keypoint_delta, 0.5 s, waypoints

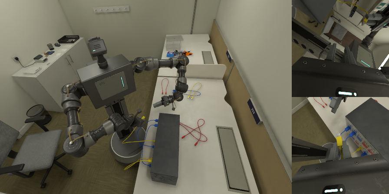R -103 838 598, 38 72 57, 81 3 -58, 15. L -2 866 751, -95 23 -23, -14 -92 -36, 27. Base. Camera 1127, -6 71 70, 100 9 0

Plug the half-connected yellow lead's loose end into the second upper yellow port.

R474526442550508454516507461 L523518623545549429524526464 B500500500
